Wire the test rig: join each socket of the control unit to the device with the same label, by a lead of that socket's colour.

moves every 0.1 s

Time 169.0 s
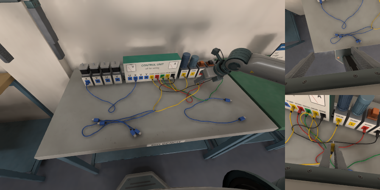C549 R585622384487587548597501525012e652559289 L423545323500600500599500511128e358494270

R532522564501512499500e481509532
R530522562501511499500e479511533
R523524554501509499500
R515524546501506499500
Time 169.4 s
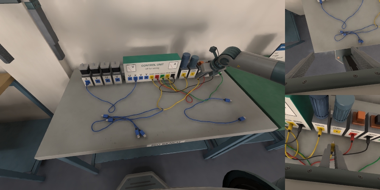C549 R595631405493587549599501513012e646562299 L423545323500600500599500511128e358494270

R506524535
R500521526501502500500
R497514515
hold
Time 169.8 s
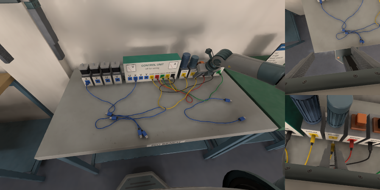C549 R596638413494587550599501510012e641566306 L423545323500600500599500511128e358494270

hold
hold
hold
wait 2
R498498499
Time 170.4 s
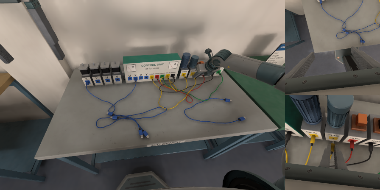C549 R596638414494587550599501510012e641566306 L423545323500600500599500511128e358494270

hold
hold
hold
R500497501497498499500
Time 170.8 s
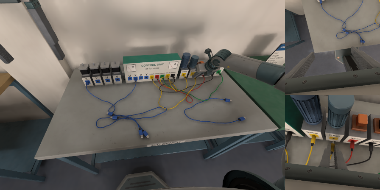C549 R596638414494587550599501510012e640566306 L423545323500600500599500511128e358494270

R499495502495497499500
R498495504495497499500
R498497505
R499498506
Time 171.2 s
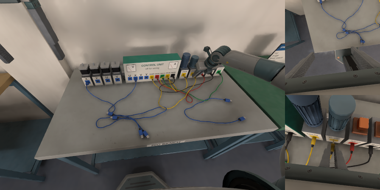C549 R595637415494589545599500513012e638566309 L423545323500600500599500511128e358494270

R499498507
R498498509
R498498512
R497497516
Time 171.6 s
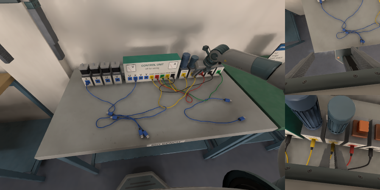C549 R595637418494590544599501513012e636566312 L423545323500600500599500511128e358494270

R497497518
R498497516
R499497513
R500497505
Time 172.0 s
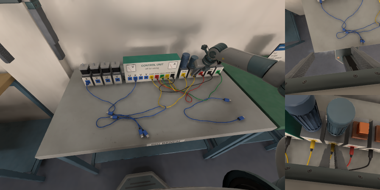C548 R595638420494591541599501513012e633566316 L423545323500600500599500511128e358494272

R501497498
R500497497
R500497497
R499497498
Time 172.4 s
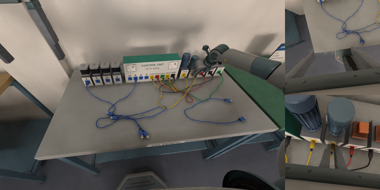C549 R595637418494590544599500513012e636566312 L423545323500600500599500511128e358494270

hold
hold
hold
R499497498501499500510
hold
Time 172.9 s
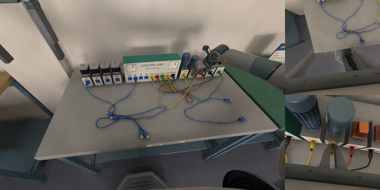C549 R595637418494589545599500513014e636566311 L423545323500600500599500511128e358494270

hold
R500499499500500500500
R501493496501500500500
R501482489502500501500
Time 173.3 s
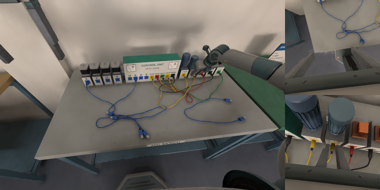C549 R595637418494589545599500514022e636566311 L423545323500600500599500511128e358494270

R494472479504498501500
R480469469504494501500e516486483
R463476463503489500500
R447486460502484500500
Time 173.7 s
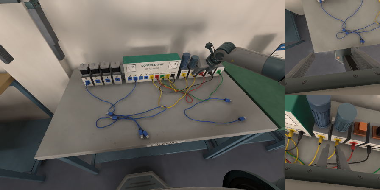C549 R590628409490587549598500519022e642562305 L423545323500600500599500511128e358494270

R437495459500481500500
R433500459500480500500
R432501459499480500500
R432500458500480500500e489504513
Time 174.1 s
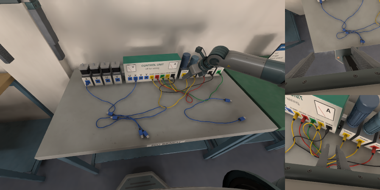C549 R568627396480586546592499540022e642563305 L423545323500600500599500511128e358494270

R432500458500480500500e487501516
R432500458500479500500
R432501458499479500500
R432500458499480501500
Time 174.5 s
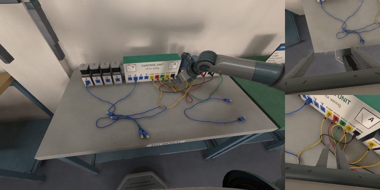C549 R545627383470587540579499561022e637564311 L423545323500600500599500511128e358494270

R432500458499480501500
R433500458499480501500e472505527
R433501457500480500500
R434501457500480500500
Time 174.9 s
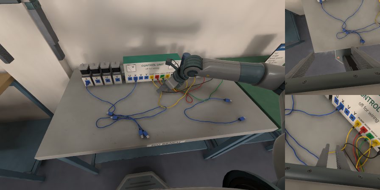C549 R525628370462587533565500576022e628566320 L423545323500600500599500511128e358494270

R433500457500479500500
R434500458500479500500e456506531
R434502458500480500500e451506531
R435506458499481500500e449509529
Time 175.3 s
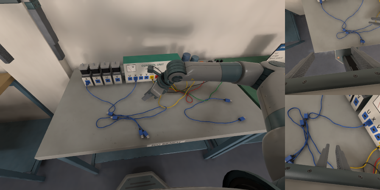C549 R499628355455587522542499591022e613568330 L423545323500600500599500511128e358494270

R441509461499483501540e450512524
R453511467500486501540
R469510477500491501540
R484505487500495500519
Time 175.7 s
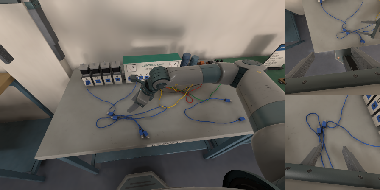C549 R482632344452587513526499597070e599572337 L423545323500600500599500511128e359494270

hold
hold
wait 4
R501500499
R502500499
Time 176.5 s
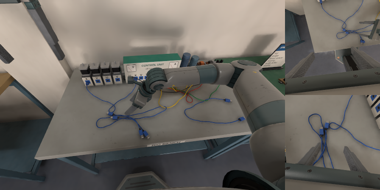C549 R480633342452587512524500597080e597573338 L423545323500600500599500511128e358494270

hold
hold
hold
B500501500
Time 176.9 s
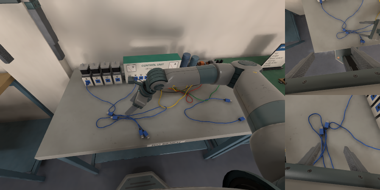C549 R480633342452587512524500597080e597573338 L423545323500600500599500511128e358494270

B500509500
B499524500
B499540500
B499549500
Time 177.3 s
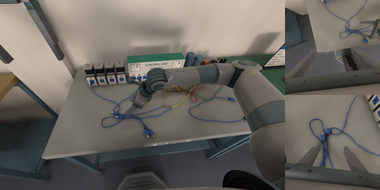C549 R479633342452587512524500597080e598573338 L422545323500600500599500511128e359494270

B499551501
B498544501
B499531500
B500514499
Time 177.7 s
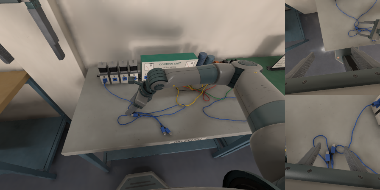C549 R482633343453587512524499597080e600573338 L424546323501600500599499511128e361494271

R508499500
hold
hold
hold
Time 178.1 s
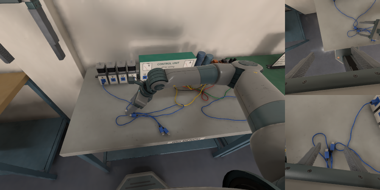C549 R480633342452587512525500597080e596573338 L423545323500600500599500511128e357494270

hold
hold
hold
hold
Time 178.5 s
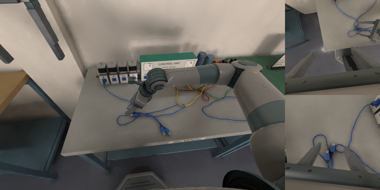C549 R481633342452587512524500597080e598573338 L423545323501600500599499511128e359494270

hold
hold
hold
R496506502500500500460
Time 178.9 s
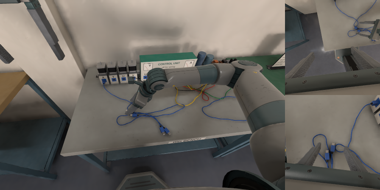C549 R480633342452587512524500597080e597573338 L423545323500600500599500511128e358494270

R493514504500500501460
R492522505500501501460
R494524503500501501473
R497524501
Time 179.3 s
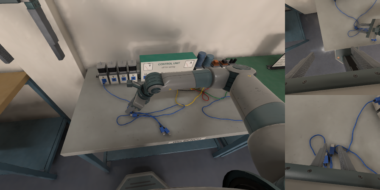C549 R478640344452587512525500597024e595577338 L423545323500600500599500511128e358494270

R500520500
R505514501
R509507502
R509502502
